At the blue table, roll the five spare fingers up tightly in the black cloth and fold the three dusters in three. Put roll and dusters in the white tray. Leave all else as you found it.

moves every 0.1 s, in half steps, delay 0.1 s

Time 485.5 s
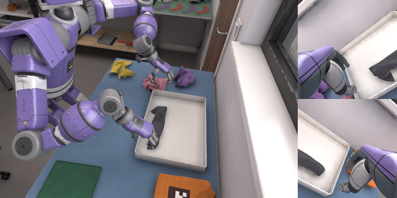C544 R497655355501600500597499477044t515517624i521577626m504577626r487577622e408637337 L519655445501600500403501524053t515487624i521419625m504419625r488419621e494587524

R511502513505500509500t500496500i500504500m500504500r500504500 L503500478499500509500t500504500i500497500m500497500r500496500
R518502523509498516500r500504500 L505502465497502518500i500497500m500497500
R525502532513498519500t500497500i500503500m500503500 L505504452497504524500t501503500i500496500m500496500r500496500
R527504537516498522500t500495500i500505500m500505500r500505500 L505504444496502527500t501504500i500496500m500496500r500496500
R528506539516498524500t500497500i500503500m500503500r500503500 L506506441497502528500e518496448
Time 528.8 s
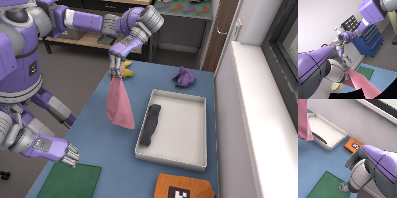C544 R435640328501599514600500494046t515516625i521577626m504577625r488578622e342620319 L471602389478595478567531567000t512454624i522449626m501449625r488453622e460593465

L493506466503508497500
L494506475503506497500
L496504482
L499502490e497490492
Le502490499
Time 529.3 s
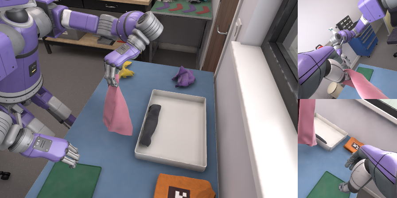C544 R435640328501599514600500494046t515516625i521577626m504577625r488578622e342620319 L469604381479596482572528564000t512454624i522449626m501449625r488453622e457589455

L500500500
hold
hold
hold
hold
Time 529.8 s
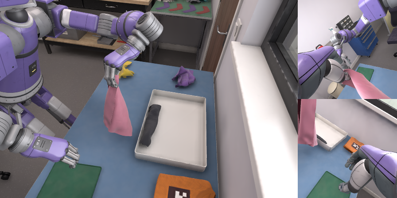C544 R435640328501599514600500494046t515516625i521577626m504577625r488578622e342620319 L469604380479596482572528564000t512454624i522449626m501449625r488453622e457588455

hold
hold
hold
L499504504
L499510509500502500500
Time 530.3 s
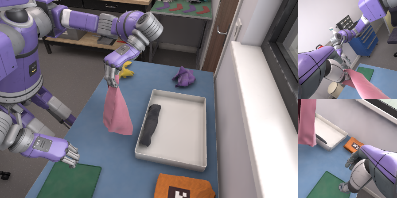C544 R435640328501599514600500494046t515516625i521577626m504577625r488578622e342620319 L469604380479596482572528564000t512454624i522449626m501449625r488453622e457588455

L498522520
L499532530
L500540538
L497542543
L497544543
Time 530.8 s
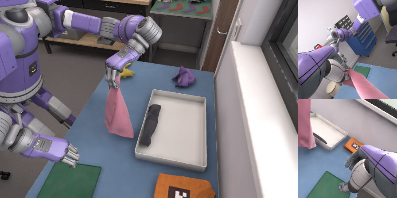C544 R435640328501599514600500494046t515516625i521577626m504577625r488578622e342620319 L469610386479596482572528563000t512454624i522449626m501449625r488453622e459595463

L498546545
L498546545500500500500
L499544547500498500500
L499544549502496499500
L499544549501494497500e492528559
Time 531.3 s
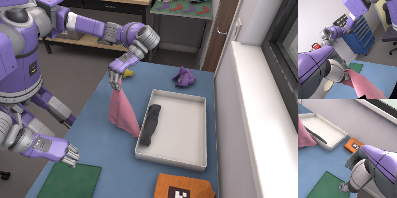C544 R435640328501599514600500494046t515516625i521577626m504577625r488578622e342620319 L469622398480596481572528564000t512454624i522449626m501449625r488453622e459606476

L499544547501492497500e490524560
L499544547502490499500
L499542547504490499500
L499538547504490499500
L498536545504488499500
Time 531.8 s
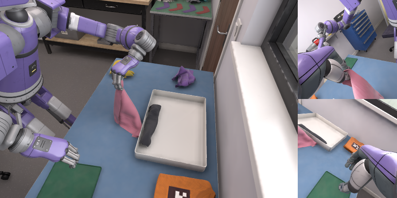C544 R435640328501599514600500494046t515516625i521577626m504577625r488578622e341620319 L468634411483597482567525570000t512454624i522449626m501449625r488453622e456613491

L499534542503486497500
L499534542503484497500
L499532540504482499500
L498532539506478498500
L498532539507476496500
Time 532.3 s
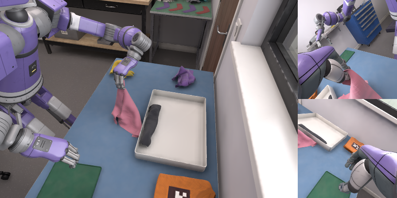C544 R435640328501599514600500494046t515516625i521577626m504577625r488578622e341620319 L468643422487598483557521579000t512454624i522449626m501449625r488453622e450618506

L498530539505476496500
L499528536505476496500
L499526534506476498500e474496549
L499524534506476498500
L498524532504478499500
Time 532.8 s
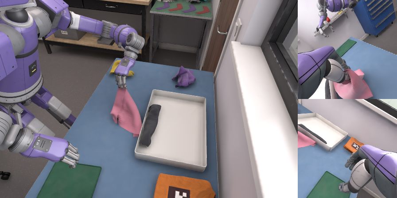C544 R435640328501599514600500494046t515516625i521577626m504577625r488578622e342620319 L468651432494599486538515591000t512454624i522449626m501449625r488453622e443619519

L499524530504478499500
L499522528504478499500
L501520527504478499500
L501520527504478501500
L500518525504478501500
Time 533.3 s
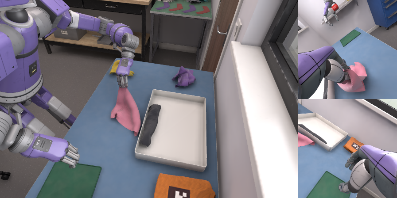C544 R435640328501599514600500494046t515516625i521577626m504577625r488578622e342620319 L468657441498599489519511598000t512454624i522449626m501449625r488453622e436618529

L498518526504478499500
L500518525504478499500
L499518523504478501500
L499518523504478501500
L499516523504480501500
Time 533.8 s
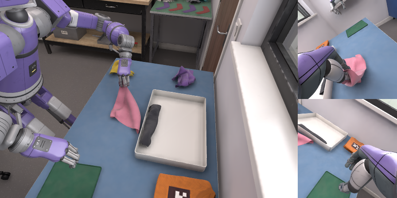C544 R435640328501599514600500494046t515516625i521577626m504577625r488578622e342620319 L468662447500600493498507600000t512454624i522449626m501449625r488453622e430617536

L499516523504478501500
L499516522504478499500
L499518523502478499500
L499518523502478499500
L499518523502478499500
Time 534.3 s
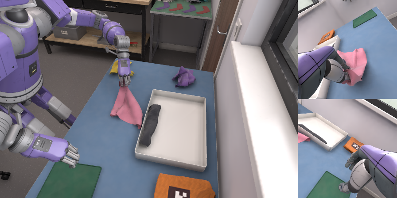C544 R435640328501599514600500494046t515516625i521577626m504577625r488578622e342620319 L468667454501600496479504598000t512454624i522449626m501449625r488453622e424614541

L499516523502478499500
L499516523503478501500
L497516524503478501500
L499516523502478499500
L500516525502478499500
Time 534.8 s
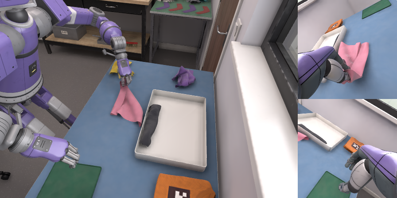C544 R435640328501599514600500494046t515516625i521577626m504577625r488578622e342620319 L468671460501600498459502591000t512454624i522449626m501449625r488453622e420612545

L499516523503478501500
L499516522501478502500
L499516522500478500500
L499516523502478499500
L499514523502478499500
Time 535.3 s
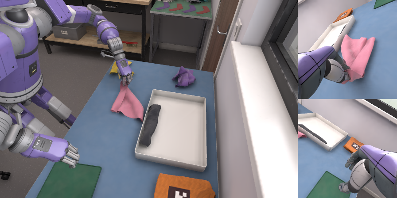C544 R435640328501599514600500494046t515516625i521577626m504577625r488578622e342620319 L468676466501600499441501581000t512454624i522449626m501449625r488453622e416610548

L499514522501478502500
L499514522501478502500
L498514520500480500500
L499512517500482500500
L500508513500488500500
